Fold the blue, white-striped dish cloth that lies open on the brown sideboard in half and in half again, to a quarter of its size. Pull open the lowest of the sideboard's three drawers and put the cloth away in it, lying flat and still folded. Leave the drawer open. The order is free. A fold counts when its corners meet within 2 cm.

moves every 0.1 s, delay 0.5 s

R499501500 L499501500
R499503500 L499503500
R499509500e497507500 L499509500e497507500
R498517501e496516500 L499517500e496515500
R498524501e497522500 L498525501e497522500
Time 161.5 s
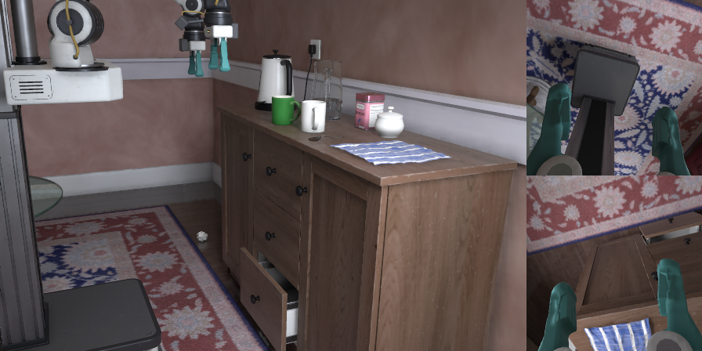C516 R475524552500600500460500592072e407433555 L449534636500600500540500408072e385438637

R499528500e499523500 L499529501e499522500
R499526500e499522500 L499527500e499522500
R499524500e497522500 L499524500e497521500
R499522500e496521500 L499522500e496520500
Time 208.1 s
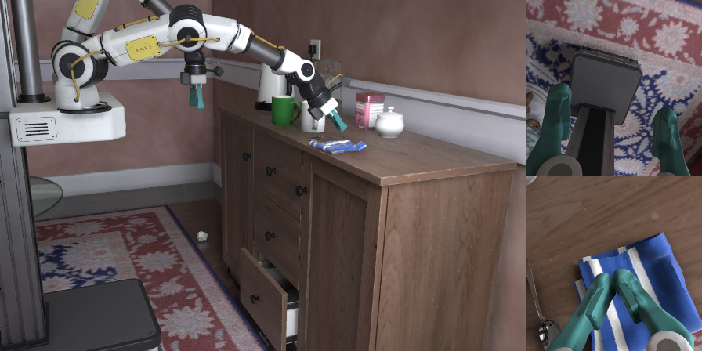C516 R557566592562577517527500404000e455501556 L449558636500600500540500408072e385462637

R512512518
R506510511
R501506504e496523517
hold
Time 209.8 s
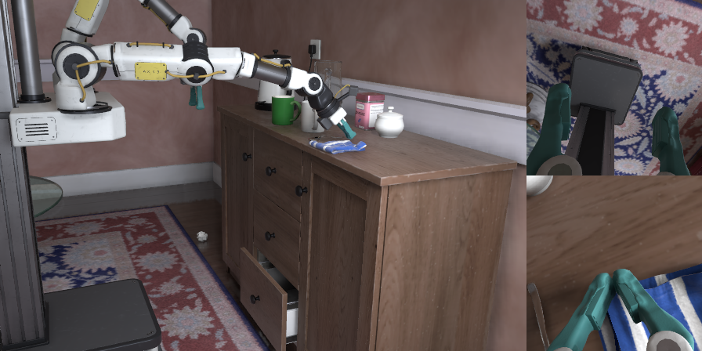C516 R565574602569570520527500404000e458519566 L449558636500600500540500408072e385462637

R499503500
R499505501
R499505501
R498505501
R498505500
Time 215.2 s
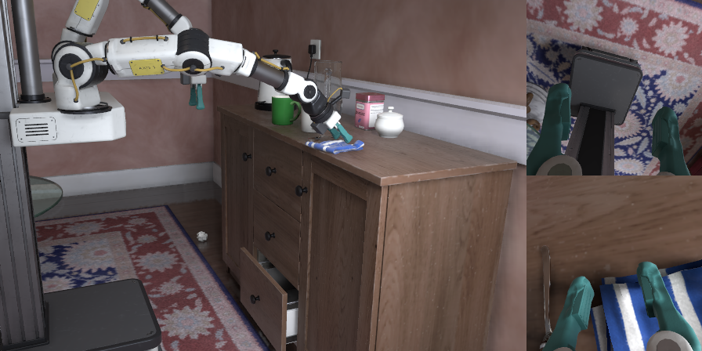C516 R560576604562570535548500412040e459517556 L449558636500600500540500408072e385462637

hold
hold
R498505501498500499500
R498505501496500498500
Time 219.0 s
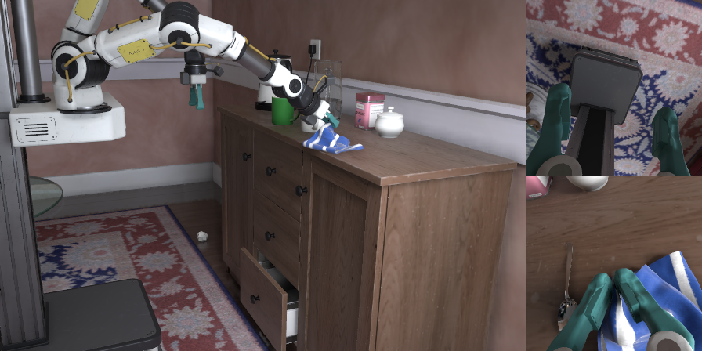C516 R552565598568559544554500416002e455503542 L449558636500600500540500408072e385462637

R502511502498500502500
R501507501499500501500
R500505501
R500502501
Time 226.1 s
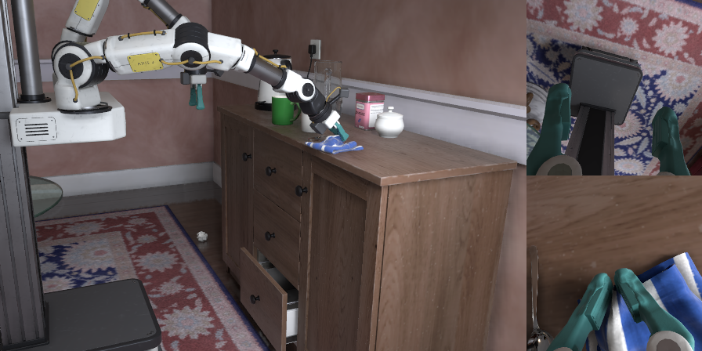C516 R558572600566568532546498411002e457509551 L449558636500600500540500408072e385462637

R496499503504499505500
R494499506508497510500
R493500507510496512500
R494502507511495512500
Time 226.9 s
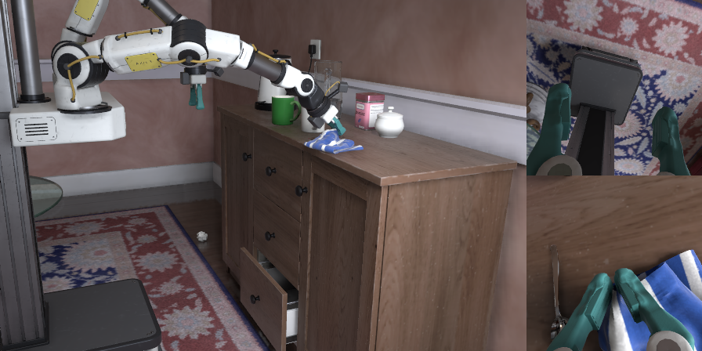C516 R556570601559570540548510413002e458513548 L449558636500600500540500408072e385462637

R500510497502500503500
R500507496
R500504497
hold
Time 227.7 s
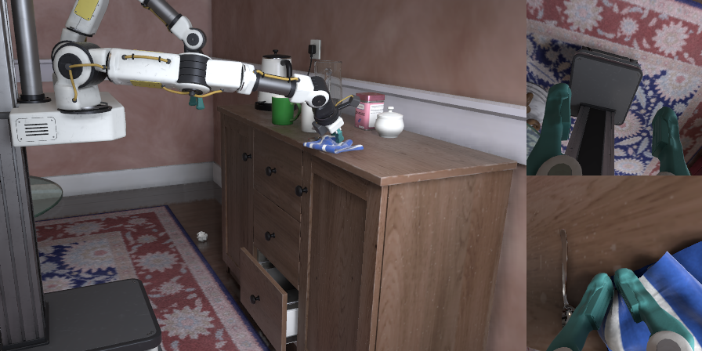C516 R556576602540572557551535421002e459528555 L449558636500600500540500408072e385462637

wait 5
R501499502
R502499503
R500501503
hold
R498502500
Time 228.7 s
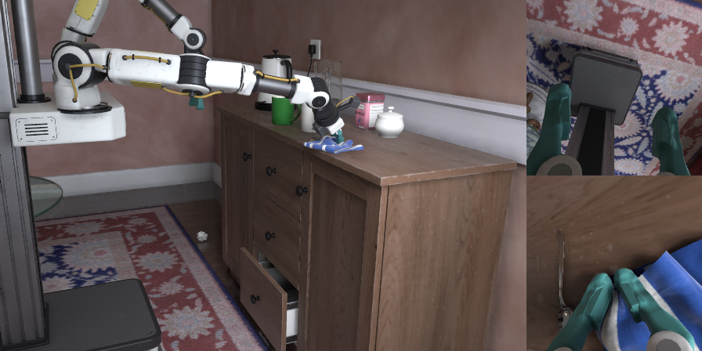C516 R556576601540572557551534421002e459528555 L449558636500600500540500408072e385462637

hold
hold
hold
hold
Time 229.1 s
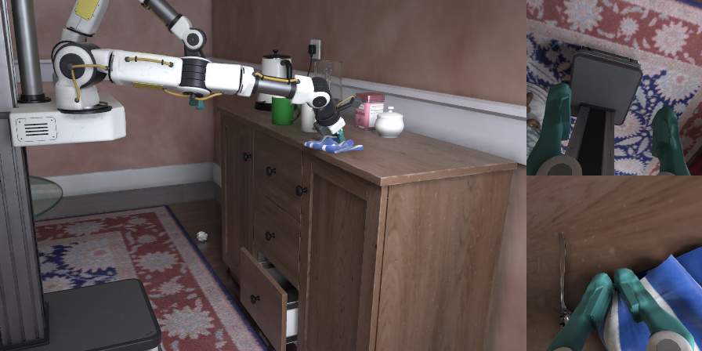C516 R556576602540572557551534421002e459530560 L449558636500600500540500408072e385462637

hold
R497498504500500500530
R495497508
R495497508
R495497506
hold
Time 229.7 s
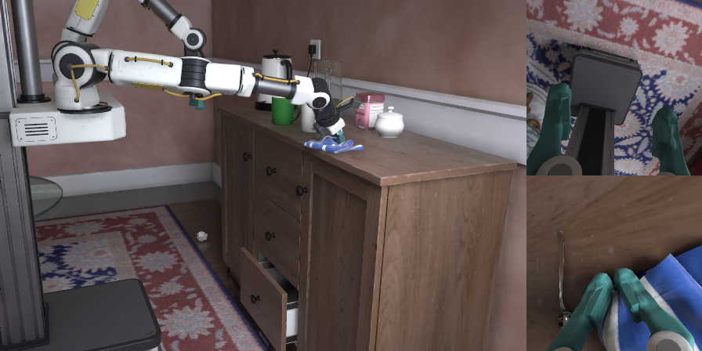C516 R556576602540572557551534421002e459530559 L449558636500600500540500408072e385462637

hold
hold
hold
hold
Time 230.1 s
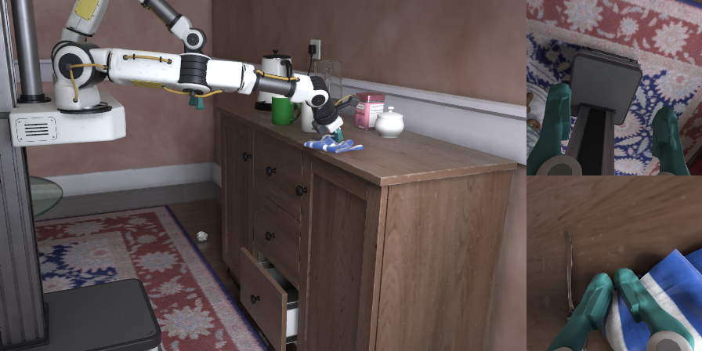C516 R555575605540572557551534421028e459528556 L449558636500600500540500408072e385462637

hold
R499499501495499497500
R499498501491500494500
R499498501492500495500
hold
R499499500
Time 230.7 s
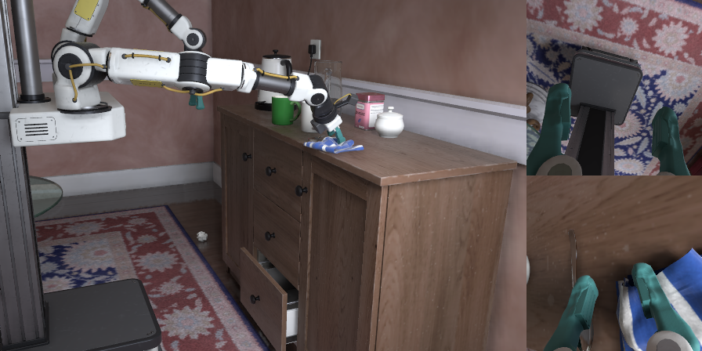C516 R555575605540572557551534421032e459527555 L449558636500600500540500408072e385462637

hold
hold
hold
Re500506497 Le498499501
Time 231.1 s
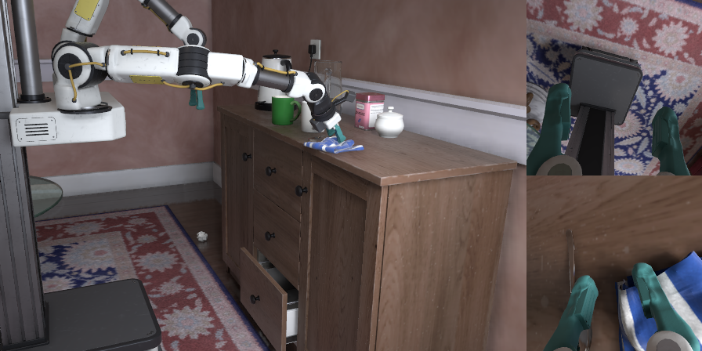C516 R555574606544574550553524418032e459523553 L449558636500600500540500408072e385462637

Re500511496 Le498499502
Re499512497
Re500511500
Re499511500
Re498513501
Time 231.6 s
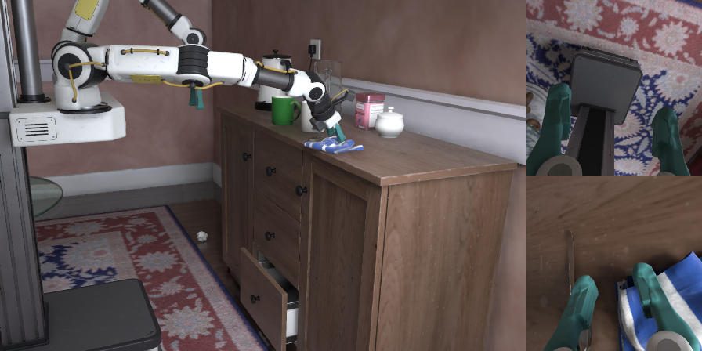C516 R555574606544574551553524419032e459524553 L449558636500600500540500408072e385462637

R498500501e499511502
Re499510504
R499500501e498510506
Re498510507
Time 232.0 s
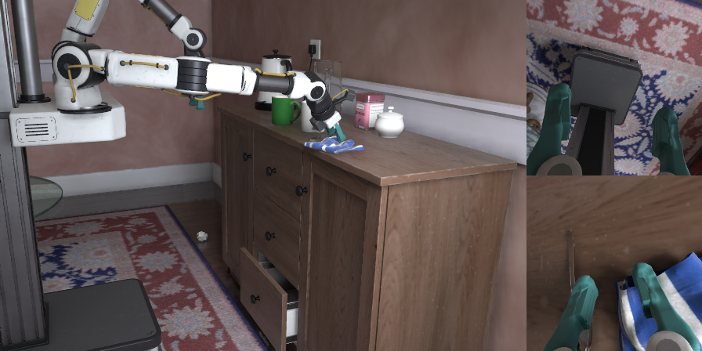C516 R555574605544574550553524419032e459530551 L449558636500600500540500408072e385462637

R499501500499500499532e499509507
R499500499497500498500e499505503
R500499498494500496500e500501500
R502498495
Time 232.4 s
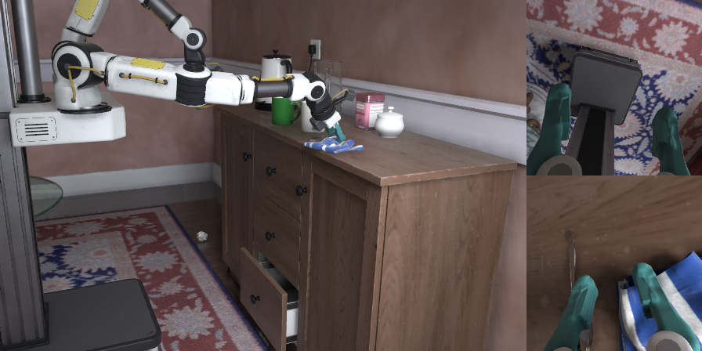C516 R555574605544574551553524419032e458536552 L449558636500600500540500408072e385462637

R505498491
R508499488
R509500486
R509500485
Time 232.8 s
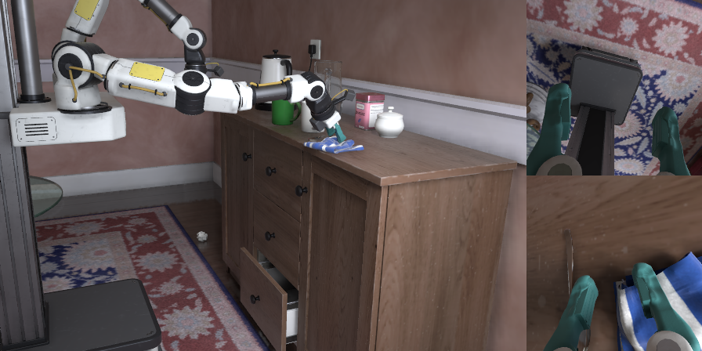C516 R555574605546575548553520418037e457539553 L449558636500600500540500408072e385462637

R507500487e502470529
R502500493e500476523
Re499488511
Le498499498
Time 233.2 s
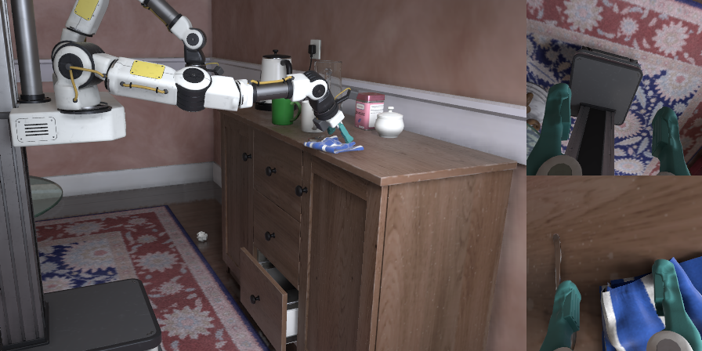C516 R558573600546575547553518417064e458536557 L449558636500600500540500408072e385462637

R499499500e500497502 Le499497498
Re500494504 Le500497499
Re500492507 Le498499500
Re500491507 Le498499500
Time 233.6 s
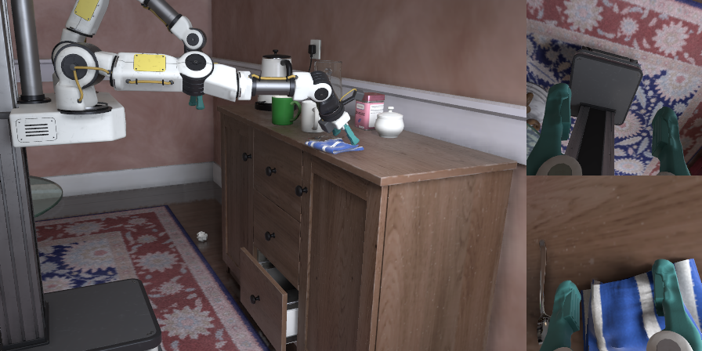C516 R560574597546575547554518418064e458528565 L449559636500600500540500408072e384463637

Re500493506 Le498499500
Re500495505 Le498499500
Re500493504
Re500493504
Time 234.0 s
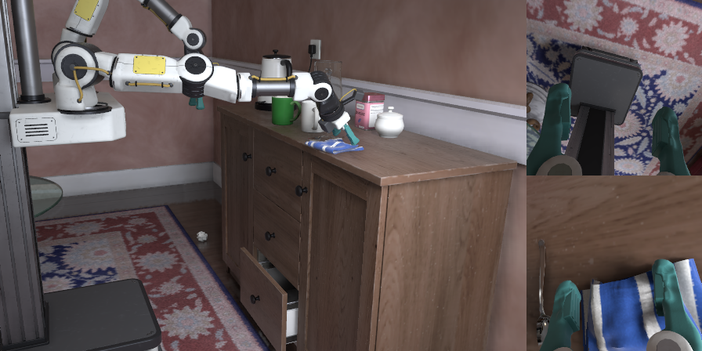C516 R561573597547575546553518417064e458529564 L449558636500600500540500408072e385462637

R501496498498501498500e500509489
R499491498494503496500
R496487499492505495500
R493486500491510495500
R492484498491519498500
R490484497493526501500
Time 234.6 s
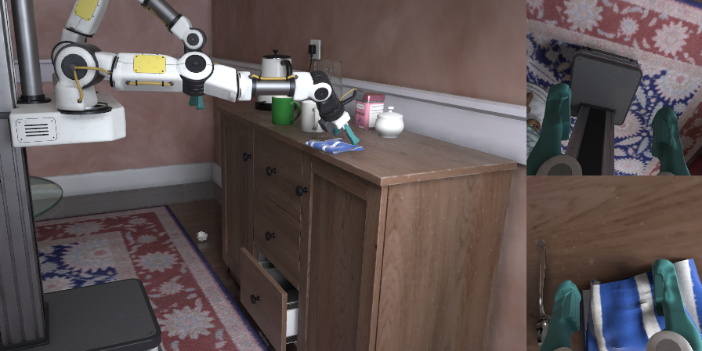C516 R561573597547575546553518417064e458530563 L449558636500600500540500408072e385462636

R490485496496531504500
R490489495498533506500
R489490495499534507500
R489491496500531506500
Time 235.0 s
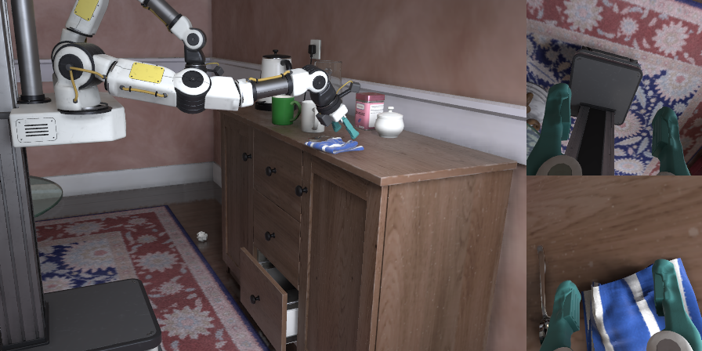C516 R559567596557577528540503409064e457540552 L449558636500600500540500408072e385462636

R491492497500524505500
R493495498499516504500
R496498499499508502500
hold
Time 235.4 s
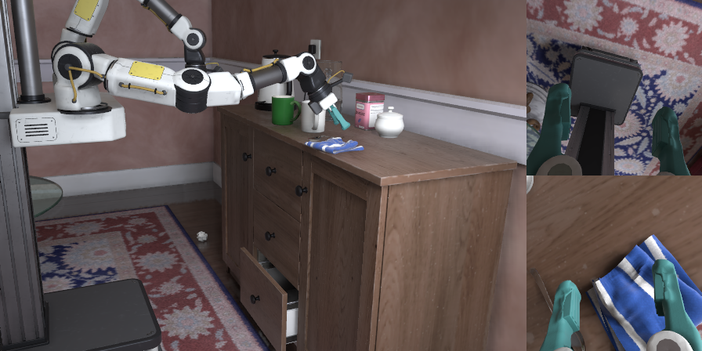C516 R556563594558581502503501400064e458535556 L449558636500600500540500408072e385462636

hold
hold
hold
hold
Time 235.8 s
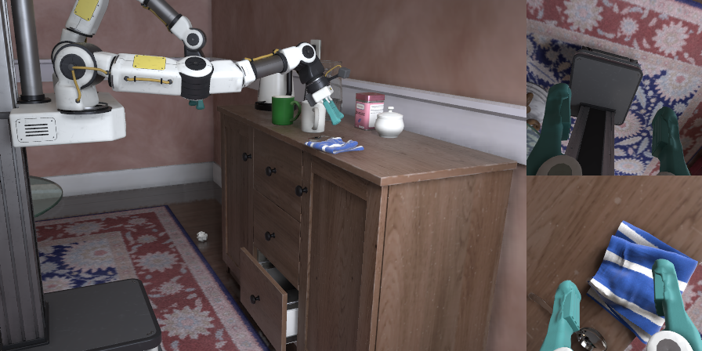C516 R553560593551585485472500404064e458530563 L449558636500600500540500408072e385462636

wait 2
R499502502500496499463
R500504504500491497500
R501506505501486495500
R502507507501483494500
R503508508501481494500
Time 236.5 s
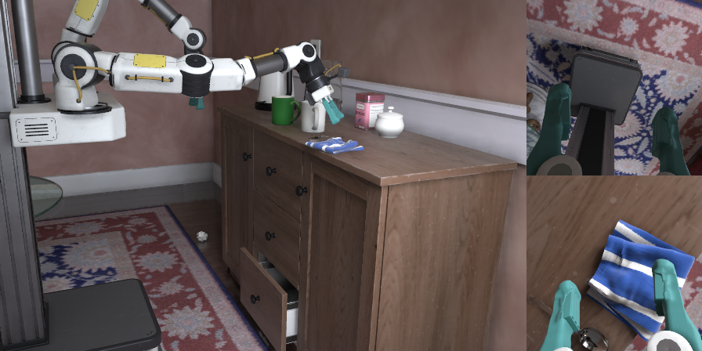C516 R554560592551585485472499404064e458530563 L449558636500600500540500408072e385462636

R503508509501481494500
R502507510501481494500
R502507509500481494500
R502507509500480494500
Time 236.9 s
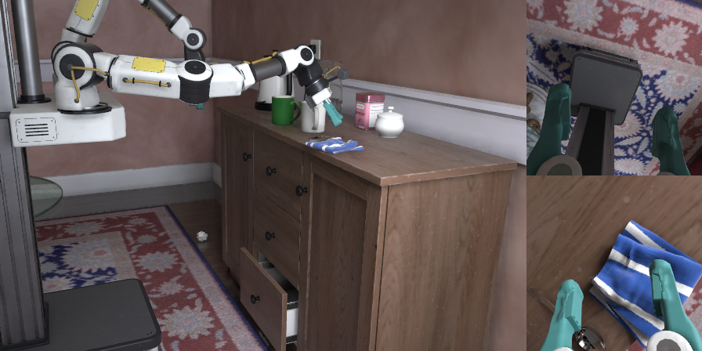C516 R554562595557582495489501401038e458535557 L449558636500600500540500408072e385462636

R502509509501481494500
R503512508501482494500
R503517508501484494500
R502518505501490496500
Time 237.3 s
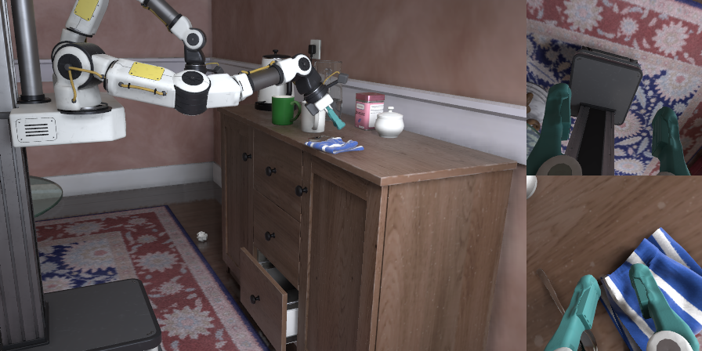C516 R556566599563576514519501402027e457540551 L449558636500600500540500408072e385462636

R501518502
R500513501
R499508501
R498504501
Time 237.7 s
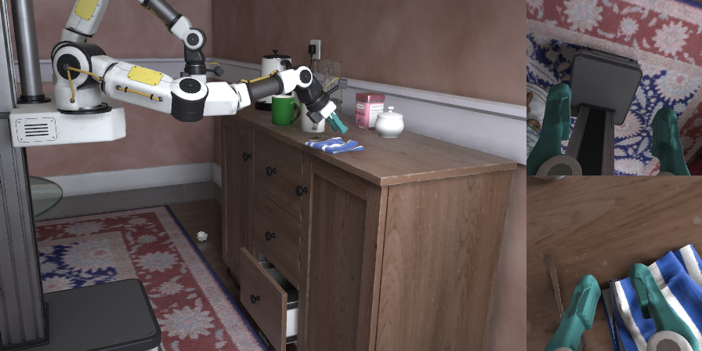C516 R557570602564571529541500409027e456544549 L449558636500600500540500408072e385462636

R499503500
R499502500
hold
hold
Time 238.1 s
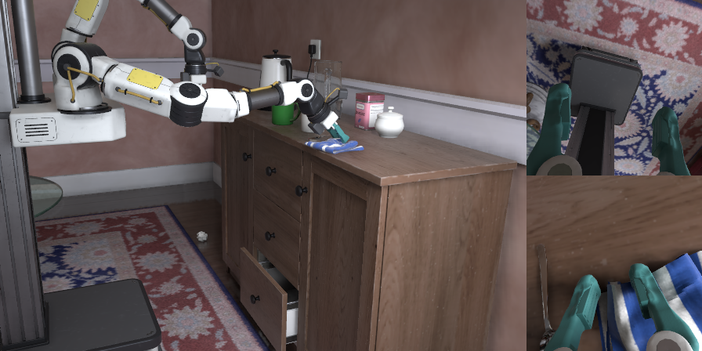C516 R558576602564570531544500410027e455546550 L449558636500600500540500408072e385462636

hold
R500501498498500500473
R501501495497500499500
R501501494
R501501496
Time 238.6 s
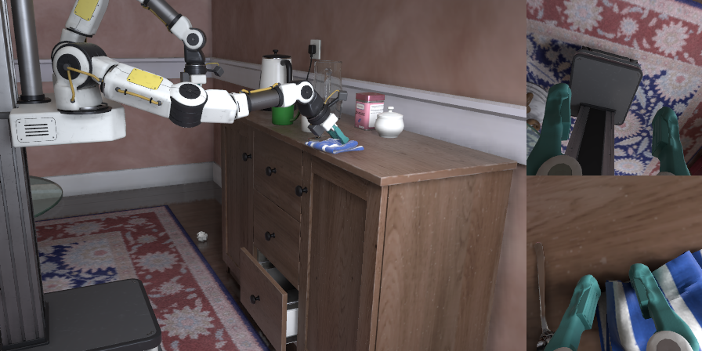C516 R558576602564570531543500410027e455546550 L449558636500600500540500408072e385462636

R500501498
hold
hold
hold
hold
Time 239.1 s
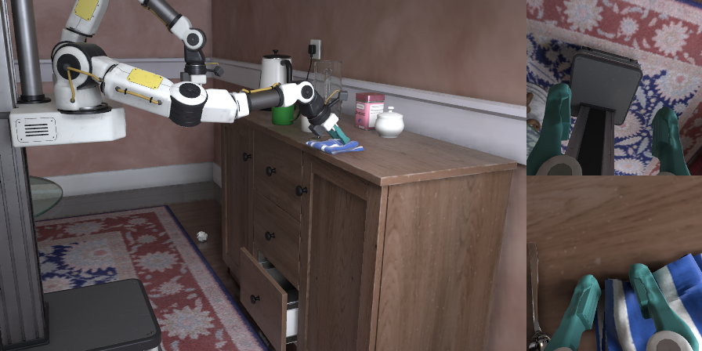C516 R559577601565571529544497410011e455546550 L449558636500600500540500408072e385462636

hold
R498495501
R496490502
R492489504501498500500
R489491506502496501500
R490498506502496501500
R493504505501497501500
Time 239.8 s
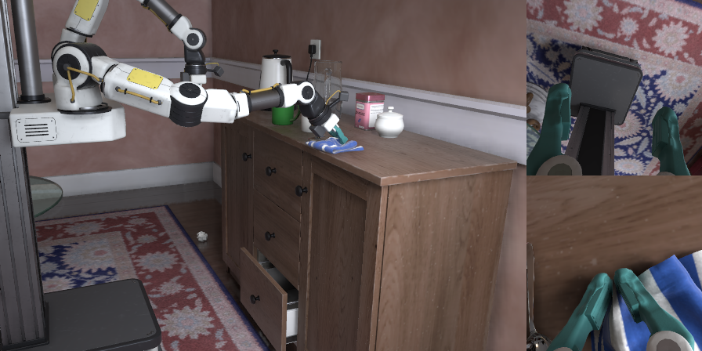C516 R559577600565571529543498410002e455545549 L449558636500600500540500408072e385462636

R497507502
R500507500
R501506499
R501505499
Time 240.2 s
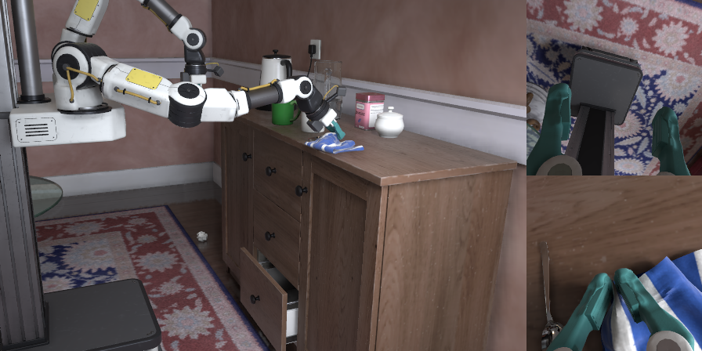C516 R556573602563571533547500412002e455546547 L449558636500600500540500408072e385462636

R500503499
hold
hold
hold
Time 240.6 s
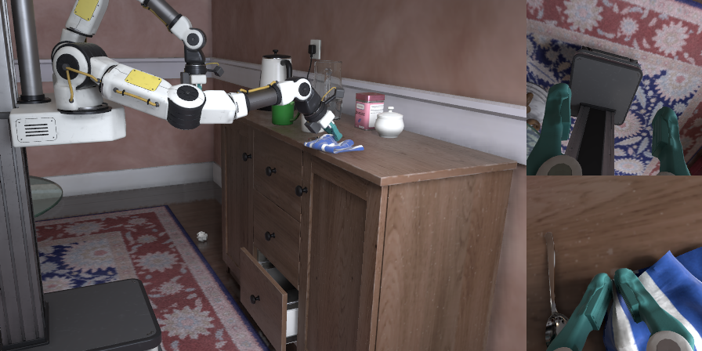C516 R555575603562571534548500412002e455547547 L449558636500600500540500408072e385462636

hold
hold
hold
hold
hold
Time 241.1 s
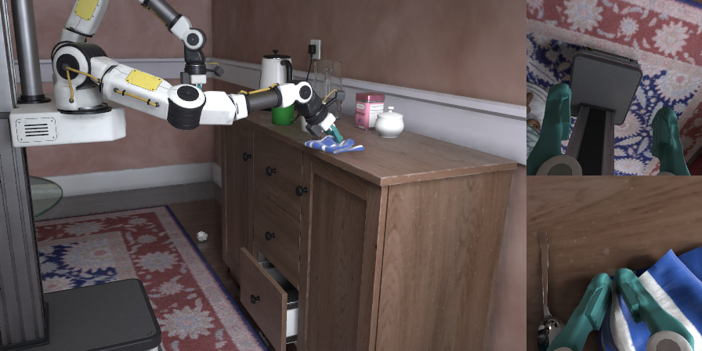C516 R556576602562571534548500412002e454547547 L449558636500600500540500408072e385462636

hold
hold
hold
R497500503500500499522
R496499505
R496499505
R497499504
R498499503
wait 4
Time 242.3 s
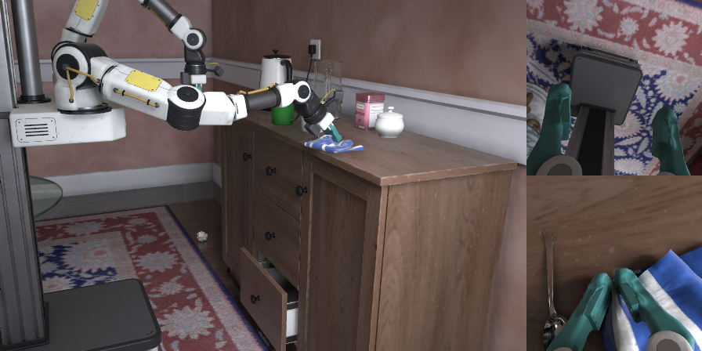C516 R555576604563570534548500412019e454547547 L449558636500600500540500408072e385462636

hold
R498492500500500500536
R497483499500501501500
R497479497500505502500e502492500
R497481495500510503500
R496488493500515504500
